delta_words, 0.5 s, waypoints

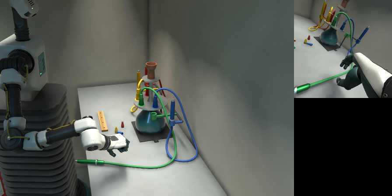R -122 810 1092, 11 94 32, 75 -29 59, 37, tips 15 21 124, 24 73 125, 6 73 125, -10 41 66, -22 39 59. Base. Camera 922, 0 44 90, 100 -1 0

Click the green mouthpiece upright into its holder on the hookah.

R left 107 down 38 away 26 tipnear 20 ccw 29 tipright 7 open 1t500500500m500500500r500500500l500500500
